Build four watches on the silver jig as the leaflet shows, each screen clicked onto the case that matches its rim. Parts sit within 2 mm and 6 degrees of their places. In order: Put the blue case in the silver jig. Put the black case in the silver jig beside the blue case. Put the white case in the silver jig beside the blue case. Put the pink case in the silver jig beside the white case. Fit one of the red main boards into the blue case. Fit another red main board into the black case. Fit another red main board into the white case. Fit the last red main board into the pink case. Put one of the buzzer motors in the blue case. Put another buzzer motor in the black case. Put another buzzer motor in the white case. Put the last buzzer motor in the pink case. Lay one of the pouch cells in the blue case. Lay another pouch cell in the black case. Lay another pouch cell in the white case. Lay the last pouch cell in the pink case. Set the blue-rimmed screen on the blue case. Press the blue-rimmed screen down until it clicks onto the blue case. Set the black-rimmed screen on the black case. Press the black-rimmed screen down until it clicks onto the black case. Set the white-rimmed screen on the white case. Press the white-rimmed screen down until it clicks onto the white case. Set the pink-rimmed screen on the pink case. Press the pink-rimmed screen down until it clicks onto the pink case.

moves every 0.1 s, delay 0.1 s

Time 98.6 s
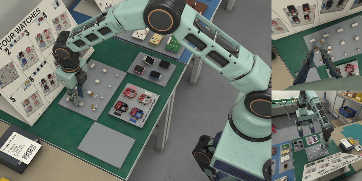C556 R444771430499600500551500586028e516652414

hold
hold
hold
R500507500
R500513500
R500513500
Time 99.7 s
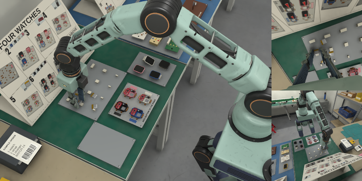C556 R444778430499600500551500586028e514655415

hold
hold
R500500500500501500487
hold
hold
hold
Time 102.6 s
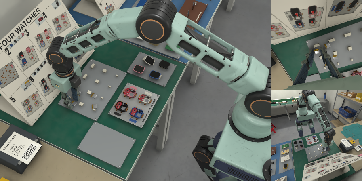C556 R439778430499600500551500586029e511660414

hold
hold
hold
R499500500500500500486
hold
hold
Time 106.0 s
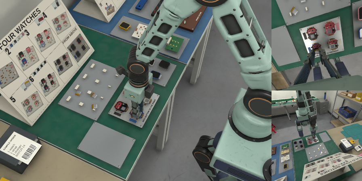C556 R500773416500600500545500589019e540625409

R500501500
R500501500
hold
hold
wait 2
R500500500500500500510
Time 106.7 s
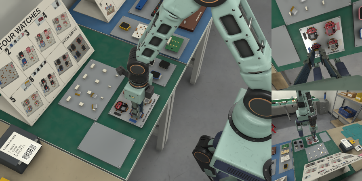C556 R500774416500600500545500589019e540625409

R500500500500500500506
hold
hold
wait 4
R499493500500500500506
R495487501500502500500
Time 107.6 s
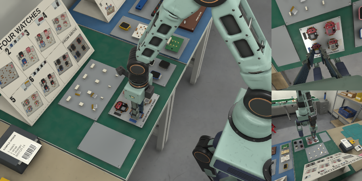C556 R500774416500600500545500589025e541625409

R480487505500512500500
R464492509500524500500
R453497511500529500500
R450499512500530500500
R448500513500530500500
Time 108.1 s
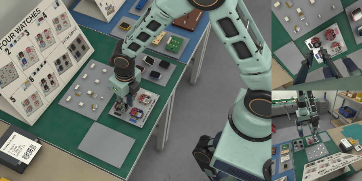C556 R484769420500600500573500569031e533630407

R449501512500530500500
R456504510501529501500
R463506509501529501500
R477509506501524501500
R490510502500516501500
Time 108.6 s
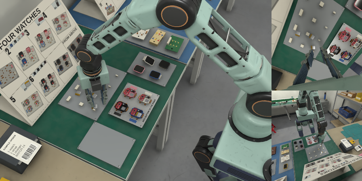C556 R460771426501600500598499520031e520642404

R497506501500508501500
hold
hold
hold
hold
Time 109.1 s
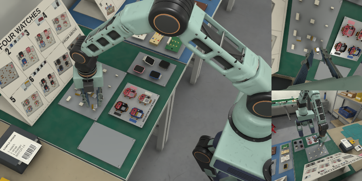C556 R459773426500600500600500509031e519643404

R501504500
R501509500
R501509500
R500507500
R500505500
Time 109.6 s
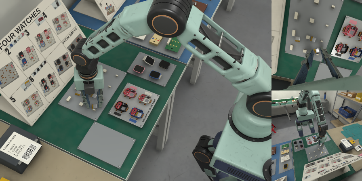C556 R459776426500600500600500509031e517645404

R500505500
hold
hold
hold
R500500500500500500487
hold
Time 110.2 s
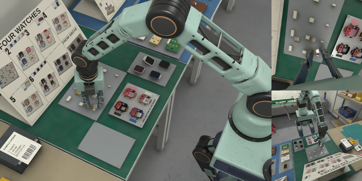C556 R459778426500600500600500509031e517645404

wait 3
R500500500500500500496
hold
hold
R500493500
R503485500500502500500
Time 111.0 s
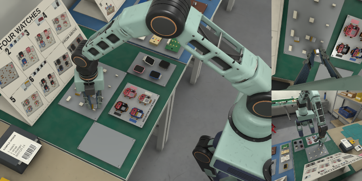C556 R459778426500600500600500509021e517645404

R515480498500509500500
R529481496500516500500
R540487495500520500500
R546495494500521500500
R544502494500521499500
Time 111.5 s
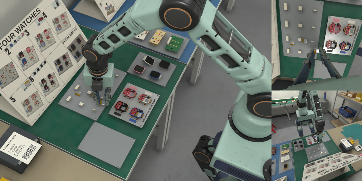C556 R473769425499600500599501484021e528632400

R535505496500520499500
R521509498500516499500
R510510498500511499500
R504507499500506499500
hold
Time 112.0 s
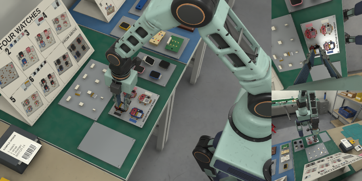C556 R486773423500600501590500456021e529630397

hold
hold
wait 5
R500501501
R500503501
R500503500
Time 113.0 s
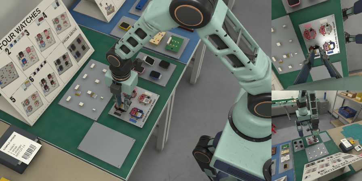C556 R486773423500600501590500456021e529631398

R500502500
R501502500
hold
hold
hold
R500500500500500500510
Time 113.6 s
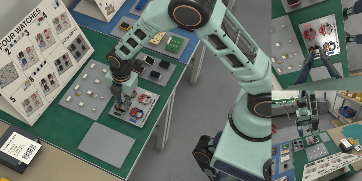C556 R487774423500600501590500456021e529631398

R500500500500500500506
hold
hold
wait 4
R500494500
R498488501500497500500
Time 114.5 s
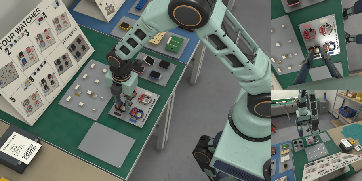C556 R487774423500600501590500456027e529630398

R487487507500482500500e505498510
R475491514500466500500e499506519
R468496518500458499500
R464498519500456500500
R462500520500456500500
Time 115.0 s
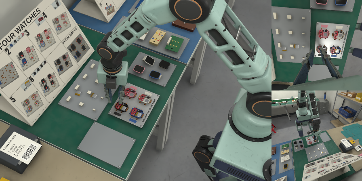C556 R475769429501600501600499506027e528634406

R464502520500457500500
R467505517500456501500
R474507514500457501500
R485509509500465501500
R493509504500475501500
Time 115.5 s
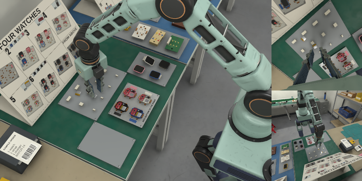C556 R459771438500600500570500571027e523644416

R499506500500487500500
hold
R500500500
R500500500500500501500
R500500500
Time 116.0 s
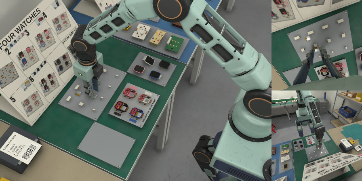C556 R457773439500600500552500586027e522646419

hold
hold
R500504500
R500508500
R500509500
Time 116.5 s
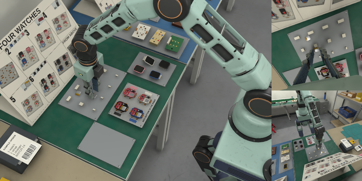C556 R458775438500600500552500586027e522647419

R500507500
R500505500
R500504500
R500503500
hold
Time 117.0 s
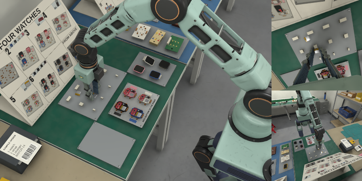C556 R458778438499600500552500586027e521649420

hold
R500500500500500500489
hold
hold
hold
hold
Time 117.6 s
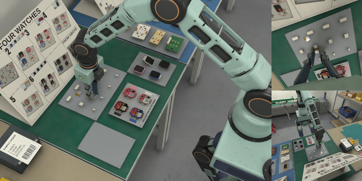C556 R458778438499600500552500586019e521649420

R500500500500500500496
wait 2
R500493500
R503485499
R516480498500499500500
R531481496
R542487494500498499500
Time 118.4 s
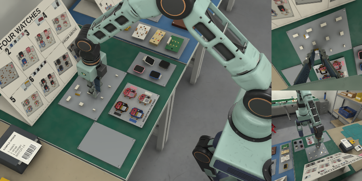C556 R464771438499600500551500586019e527641418

R548494493500497499500
R551498493
R552500493499498499500
R551500493499498499500
R550501493500498499500
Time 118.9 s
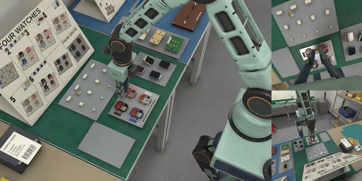C556 R492769434499600500547500588019e541628416

R544503494500498499500
R537505495500498499500
R522508497
R510509499
R503507500
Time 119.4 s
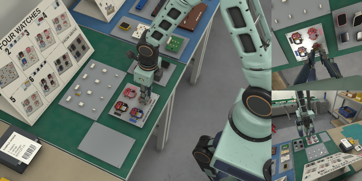C556 R508772432500600500545500589019e546624416

hold
R500500500
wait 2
R500501500
R500502500
R500503500
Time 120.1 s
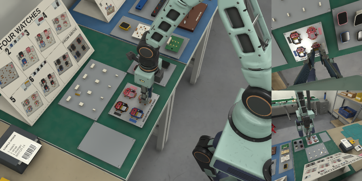C556 R508773432500600500545500589019e546625416

R500503500
hold
hold
hold
R500500500500500500510
R500500500500500500506
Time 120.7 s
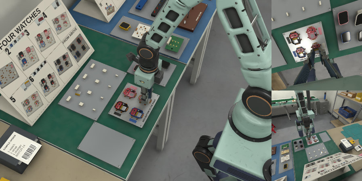C556 R508774432500600500545500589019e545625416

hold
hold
hold
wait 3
R499493500500500500503
R495486501500497500500
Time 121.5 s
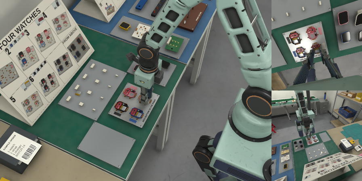C556 R508773432500600500545500589028e546625416

R479487503500485500500
R463493505500473500500
R451498507500467500500e486517519
R448499507500466500500
R446499507500466500500
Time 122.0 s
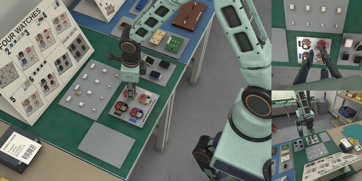C556 R488769434500600500499500600028e542630422

R446500507500467500500
R445500507500466501500
R445501507500466501500
R446501507500466501500
R447501507500466501500
